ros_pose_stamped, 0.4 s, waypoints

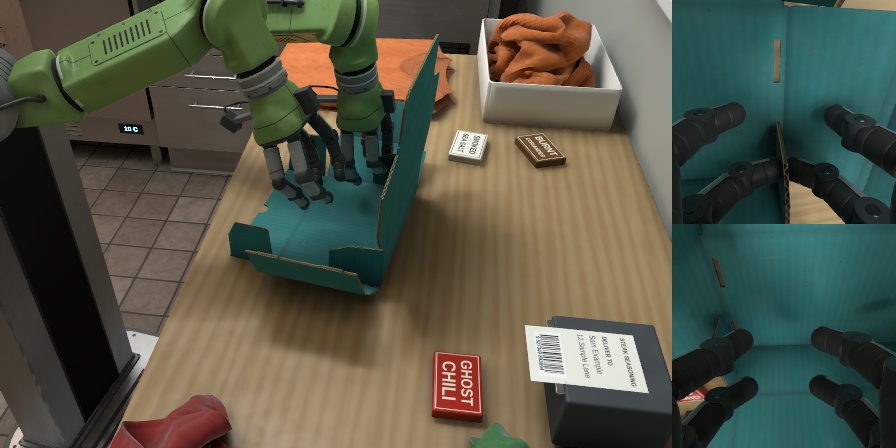R 484 -45 103, 44 -1 -90, 3 100 0, 36, tips 19 -27 146, 18 25 147, -18 25 147, -18 -27 147. L 519 114 43, 15 13 -98, 1 99 14, 50, tips 19 33 147, 18 -33 147, -18 -7 139, -18 7 140. Base. Camera 709 -727 613, -22 75 -63, 96 28 0
right_pose: {position: {x: 0.4838, y: -0.0445, z: 0.1035}, orientation: {x: 0.015, y: 0.973, z: -0.002, w: 0.229}}
right_gripper: {position: 0.0364}
right_thumb: {thumb_x: 0.0185, thumb_y: -0.0269, thumb_z: 0.1463}
right_index: {index_x: 0.0184, index_y: 0.0255, index_z: 0.1467}
right_middle: {middle_x: -0.0184, middle_y: 0.0252, middle_z: 0.1467}
right_ring: {ring_x: -0.0184, ring_y: -0.0266, ring_z: 0.1465}
left_pose: {position: {x: 0.5191, y: 0.1143, z: 0.0430}, orientation: {x: 0.011, y: 0.995, z: 0.068, w: 0.073}}
left_gripper: {position: 0.0496}
left_thumb: {thumb_x: 0.0186, thumb_y: 0.0329, thumb_z: 0.1469}
left_index: {index_x: 0.0184, index_y: -0.0328, index_z: 0.1468}
left_middle: {middle_x: -0.0184, middle_y: -0.0066, middle_z: 0.1392}
left_ring: {ring_x: -0.0184, ring_y: 0.0071, ring_z: 0.1403}
base: {forward: 0.0000, left: 0.0000, turn_left: 0.000}

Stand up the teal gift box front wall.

right_pose: {position: {x: 0.4513, y: -0.0669, z: 0.1048}, orientation: {x: 0.018, y: 0.927, z: -0.008, w: 0.375}}
right_gripper: {position: 0.0176}
right_thumb: {thumb_x: 0.0185, thumb_y: -0.0169, thumb_z: 0.1447}
right_index: {index_x: 0.0184, index_y: 0.0107, index_z: 0.1433}
right_middle: {middle_x: -0.0184, middle_y: 0.0114, middle_z: 0.1432}
right_ring: {ring_x: -0.0184, ring_y: -0.0127, ring_z: 0.1432}
left_pose: {position: {x: 0.5188, y: 0.1143, z: 0.0410}, orientation: {x: 0.012, y: 0.995, z: 0.068, w: 0.071}}
left_gripper: {position: 0.0499}
left_thumb: {thumb_x: 0.0186, thumb_y: 0.0328, thumb_z: 0.1469}
left_index: {index_x: 0.0184, index_y: -0.0331, index_z: 0.1468}
left_middle: {middle_x: -0.0184, middle_y: 0.0044, middle_z: 0.1339}
left_ring: {ring_x: -0.0184, ring_y: -0.0055, ring_z: 0.1339}
base: {forward: 0.0001, left: 0.0001, turn_left: 0.000}
